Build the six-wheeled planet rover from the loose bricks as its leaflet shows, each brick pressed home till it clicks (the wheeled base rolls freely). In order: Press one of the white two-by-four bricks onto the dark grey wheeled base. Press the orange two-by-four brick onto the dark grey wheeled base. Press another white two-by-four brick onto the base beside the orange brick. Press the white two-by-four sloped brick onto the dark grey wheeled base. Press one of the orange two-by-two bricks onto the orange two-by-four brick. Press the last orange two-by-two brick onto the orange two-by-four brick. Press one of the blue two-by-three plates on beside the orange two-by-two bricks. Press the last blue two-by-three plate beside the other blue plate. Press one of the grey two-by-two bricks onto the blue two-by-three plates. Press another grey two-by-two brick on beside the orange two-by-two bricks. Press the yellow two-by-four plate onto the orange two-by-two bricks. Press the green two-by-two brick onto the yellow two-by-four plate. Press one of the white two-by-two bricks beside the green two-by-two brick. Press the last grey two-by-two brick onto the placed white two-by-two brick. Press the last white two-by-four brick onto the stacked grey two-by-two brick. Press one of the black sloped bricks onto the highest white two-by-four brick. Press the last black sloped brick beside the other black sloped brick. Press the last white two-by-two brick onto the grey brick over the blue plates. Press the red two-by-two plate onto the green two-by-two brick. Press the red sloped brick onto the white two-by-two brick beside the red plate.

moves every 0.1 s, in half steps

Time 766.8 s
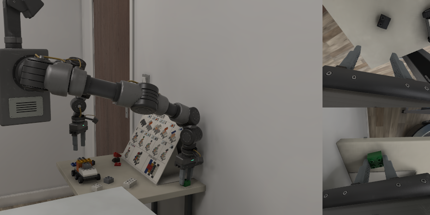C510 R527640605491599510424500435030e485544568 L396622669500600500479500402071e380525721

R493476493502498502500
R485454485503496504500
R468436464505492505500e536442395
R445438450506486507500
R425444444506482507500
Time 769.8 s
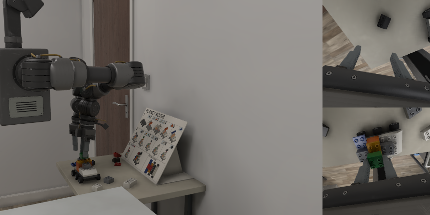C510 R413617623488599493553500415030e470525602 L396622669500600500479500402071e380525721

hold
R500504500
R502510500
R502512500500502500500
R500512500
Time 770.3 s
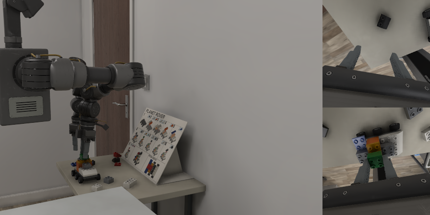C510 R413619623488599493553500415030e470526601 L396622669500600500479500402071e380525721

R500510500
R500512500
R500514500
R500518498498500500500
R502516498
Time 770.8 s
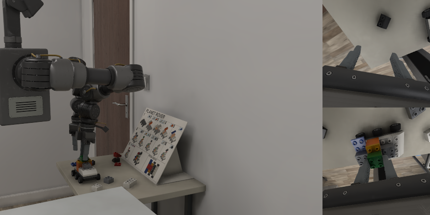C510 R413621623488599493553500415030e470528601 L396622669500600500479500402071e380525721

R502514498
hold
hold
hold
R502508498500500500500
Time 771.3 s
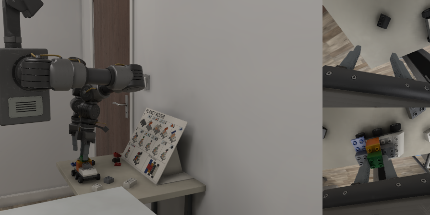C510 R413621623488599493553500415030e470528601 L396622669500600500479500402071e380525721

R502502498500500500510
R502500498500500500508
hold
hold
R500496500
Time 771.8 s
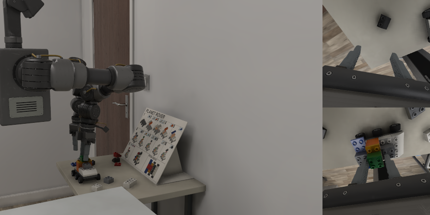C510 R413621623488599493553500415038e470528601 L396622669500600500479500402071e380525721

R500480500500498498500
R505462493500496498500
R518454470502490498500
R534460444503482495509
R548484423505478495500
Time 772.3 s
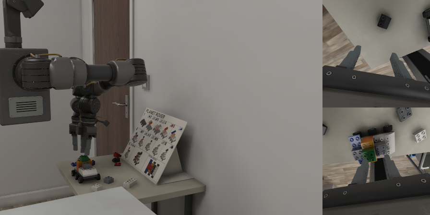C510 R416613618491599493558500419038e473521598 L396622670500600500479500402071e380525721

R554508416505476495500e543496438
R552530416505476495500
R551542420505476495500
R546554423505476495500
R545560428505476495500
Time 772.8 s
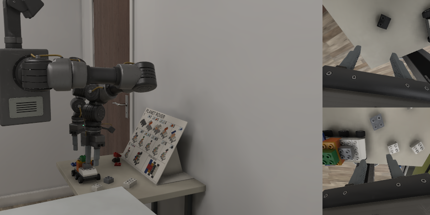C510 R429620597496600497574500432047e483527580 L396622669500600500479500402071e380525721

R537564440505478495500
R529562453505482495500
R517550472504488497500
R509536486502494498500
R505518495
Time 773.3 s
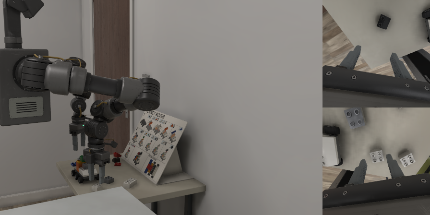C510 R435633587500600500582500443047e487540565 L396622669500600500479500402071e380525721

hold
R500500500
hold
hold
R498516500
R498530498
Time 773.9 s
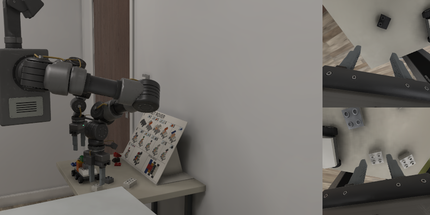C510 R435635587500600500582500443047e487541565 L396622669500600500479500402071e380525721

R500534498
R502526498
R500514500
R500506500
hold
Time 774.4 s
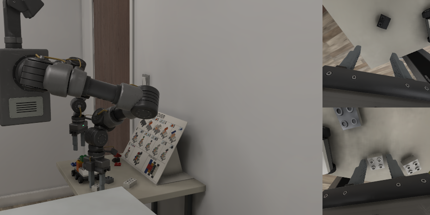C510 R435641587500600500582500443047e486546563 L396622669500600500479500402071e380525721

R500500500500498500472
hold
hold
hold
hold
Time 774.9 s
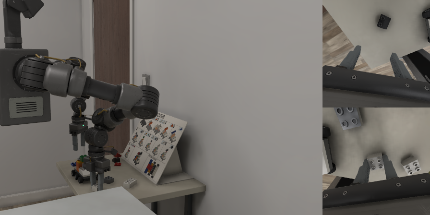C510 R435641587500600500583500444031e486546563 L396622669500600500479500402071e380525721

hold
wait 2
R495484505500490500500e502482518
R490466512500478500500
R486458521500468500500
R483460528500464500500
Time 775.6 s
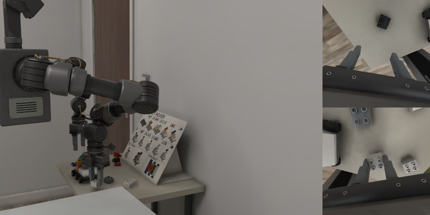C510 R434636589500600500589500455031e486542568 L396622669500600500479500402071e380525721

R482464530500460500500
R482464532500458500500
R480466533500460500500
R480466535500460500500
R479466535500460500500
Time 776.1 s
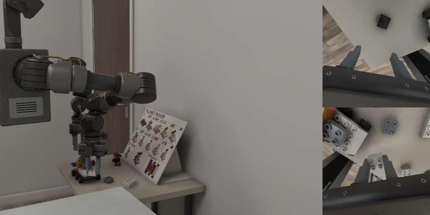C510 R429627597500600500599500488031e482534580 L396622669500600500479500402071e380525721

R479468535500460500500e481460549
R478470533500460500500e474448554
R479470535500460500500e474444552
R477470537498460500500e477456546
R477472537500460502500e479466535
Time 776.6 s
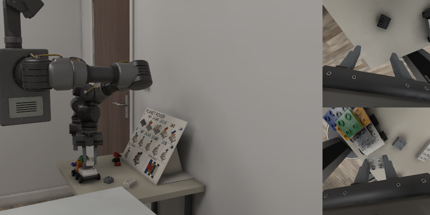C510 R424619606500600500597500523031e476523593 L396622669500600500479500402071e380525721

R477476537500460502500e476474533
R477478537500460500500e474480534
R477486537500466500500e476486531
R479492535500474500500e479492527
R488498523500486500500
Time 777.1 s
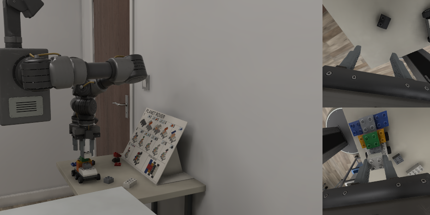C510 R419614615500600500586500551031e470518601 L396622669500600500479500402071e380525721

hold
hold
hold
hold
R498518500
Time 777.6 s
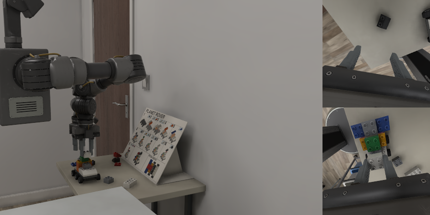C510 R418615616500600500585500553031e470518602 L396622669500600500479500402071e380525721

R498534502
R498536502
R500524502
R498516500
R498512500
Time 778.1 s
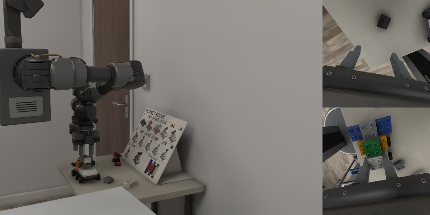C510 R418621617500600499585500553031e469525602 L396622669500600500479500402071e380525721

R500510500
R500512500
R502516500
R500518498498500500500
R500516498
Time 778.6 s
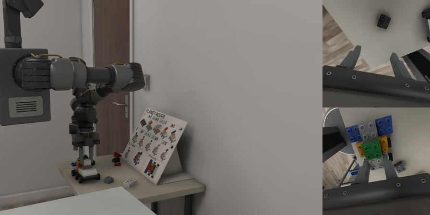C510 R418623617500600500585500553031e469527602 L396622669500600500479500402071e380525721

hold
hold
hold
R501508496500500500500
R501502496500500500510
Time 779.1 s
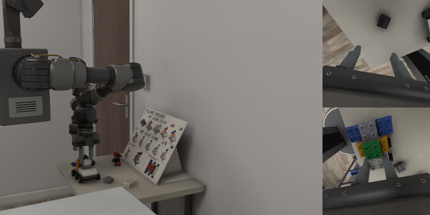C510 R418623617500600500585500553031e469527602 L396622669500600500479500402071e380525721

R502500498500500500508
hold
hold
R498496500
R500476500
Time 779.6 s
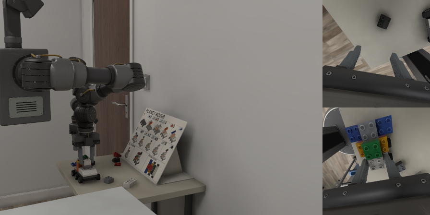C510 R418623617500600500585500553039e469527602 L396622669500600500479500402071e380525721

R506456499500498500500
R534452489500486500500
R565472479500472500509
R587512474500466500500
R590550472500464502500
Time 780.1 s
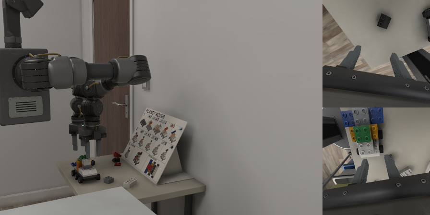C510 R428616613501600500576500566042e477520591 L396622669500600500479500402071e380525721

R581576476500466502500e543550422
R567578480500468500500e527554440
R544566487500476498500e516548460
R527548491500484500500e509538472
R511526496502492500500e504518487
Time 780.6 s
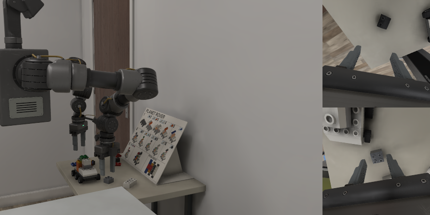C510 R443633609500600500558501581048e484532577 L396622669500600500479500402071e380525721

R504510499
hold
hold
hold
R502514500
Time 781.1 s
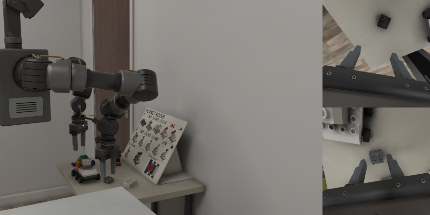C510 R443634609500600500557500582048e484532577 L396622669500600500479500402071e380525721

R502530500
R502534500
R500526500
R500514500
R498506498500502500500
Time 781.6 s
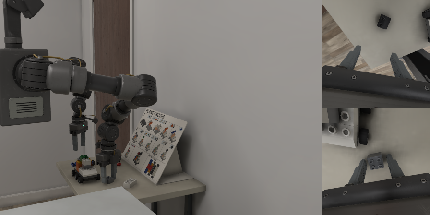C510 R444641609500600500557500582048e483537576 L396622669500600500479500402071e380525721

hold
R500498500500500500472
hold
hold
hold
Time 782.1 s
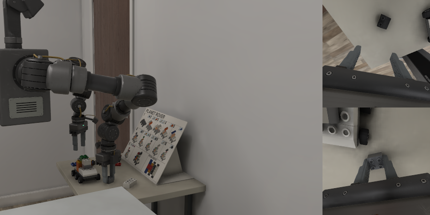C510 R444641609500600500558500582030e483537576 L396622669500600500479500402071e380525721

hold
hold
R496472501500506500500
R492440502500514500500
R485408505500522500500
R471396508500528500500
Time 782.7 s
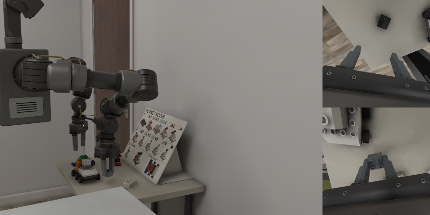C510 R442631609500600501564500577030e484530577 L396622669500600500479500402071e380525721

R452396514498530500500e480416551
R432410518498530500500e466424566
R413440524498528500500e446452588
R405472525498526500500e441484592
R421500522498520500500e443504581
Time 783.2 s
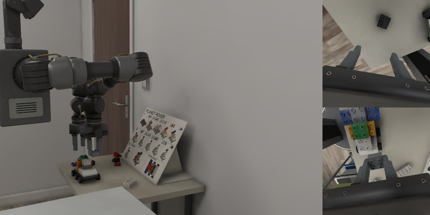C510 R425612614500600500581500559030e475516594 L396622669500600500479500402071e380525721

R444514515500514500500e458520555
R473516506e479520527
Re495510507
hold
R500500500
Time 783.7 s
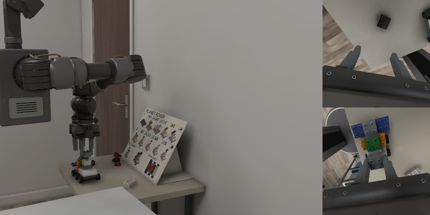C510 R418614616500600500585500553030e470518601 L396622669500600500479500402071e380525721

hold
R498504502
R500512502
R500516502
R498512500
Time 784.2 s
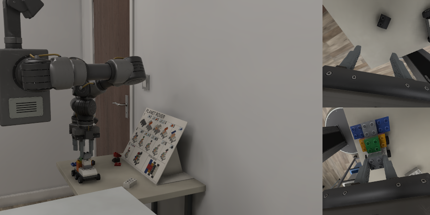C510 R418616617500600500585500553030e470520601 L396622669500600500479500402071e380525721

R498508500
R498510500
R500514500
R500516500
R500518498498500502500
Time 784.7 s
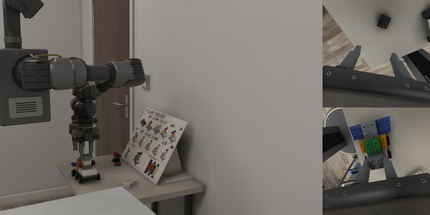C510 R418618617500600500584500553030e470523602 L396622669500600500479500402071e380525721

R502514498
hold
hold
hold
R502508498
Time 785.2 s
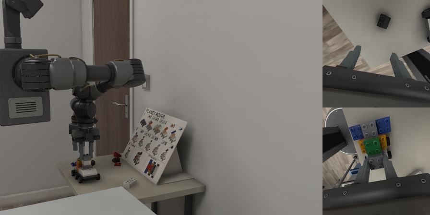C510 R418618617500600500585500553030e470523601 L396622669500600500479500402071e380525721

R502502498500500500510
R502502498500500500508
R500502500
hold
R498494500
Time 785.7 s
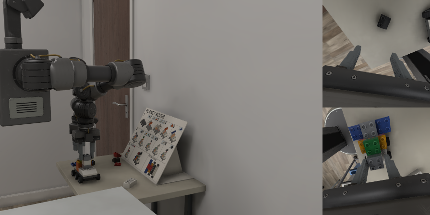C510 R418619617500600500585500553038e470523601 L396622669500600500479500402071e380525721

R500476498
R507458496500498500500
R539456490500488500500
R573472477500476500540e551462429
R596500470500468500540
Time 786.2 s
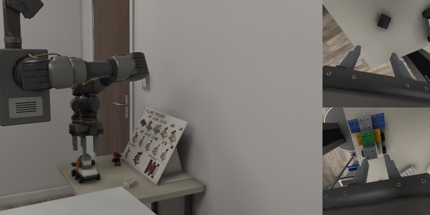C510 R424611615500600500580500560038e475515595 L396622670501600500479500402071e380525721

R603526467500466500540
R600546470500466500529
R596552470500468500500
R593554473500468500500
R593558473500468500500
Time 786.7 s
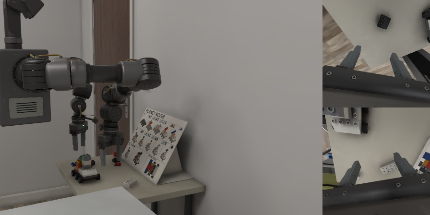C510 R447620608500600500562500578080e487522570 L396622669500600500479500402071e380525721

R587558474500468500500e518530435
R579556476500470498500e512522451
R562546481502478498500
R542534487502488500500
R523518493500494500500
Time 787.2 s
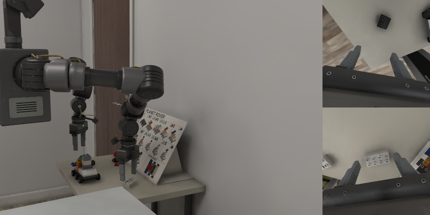C510 R467634601500600500542500591080e490528558 L396622669500600500479500402071e380525721

hold
hold
hold
hold
R500514500
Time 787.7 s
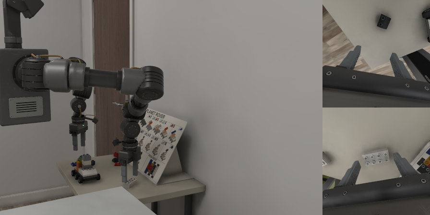C510 R468634601500600500541500591080e490528558 L396622669500600500479500402071e380525721

R500530500
R500534498500502500500
R500528500
hold
R500506500
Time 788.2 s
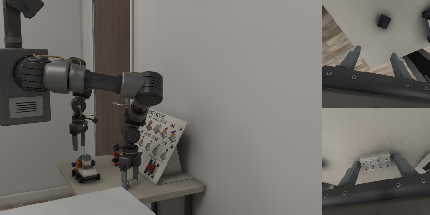C510 R468641601500600500542500591080e490533558 L396622669500600500479500402071e380525721

hold
R500500498500500500472
hold
hold
hold
hold
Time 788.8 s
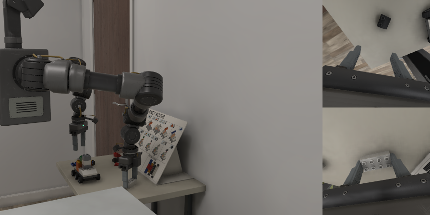C510 R468641601500600500542500591063e490533558 L396622669500600500479500402071e380525721

hold
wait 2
R487478505500506500500
R471456510500512500500
R448436517500520500500
R429426521500526500500
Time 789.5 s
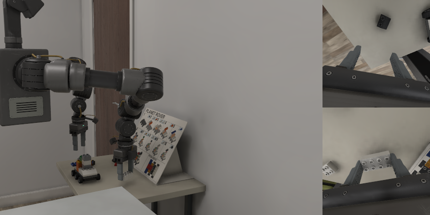C510 R463634603500600500548500588063e490529560 L396622669500600500479500402071e380525721

R415422525500530500500
R413426526500530500500e478450574
R411430526498530500500e472450583 Le500500500
R407434527498532500500e463452589
R404438530498532500500
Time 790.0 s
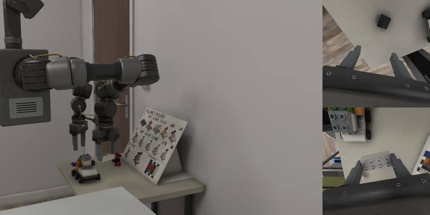C510 R439614610500600500571499570063e484518578 L396622669500600500479500402071e380525721

R402446528500530500500
R404462528500528500500
R413484524500526500500
R436504519500520502500
R464518511500510502500
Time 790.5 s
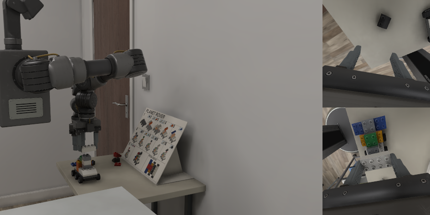C510 R419608616500600500584499554063e471513599 L396622670500600500479500402071e380525721

R485518505
hold
hold
hold
R500504500
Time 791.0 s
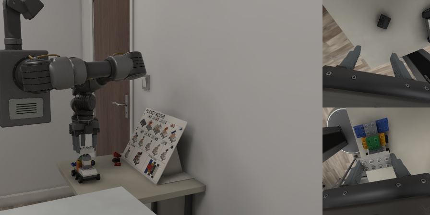C510 R418610617500600500584500554063e470515601 L396622669500600500479500402071e380525721

R500510500
R500512500500502500500
R500512500
R500510500500500500500
R500512500
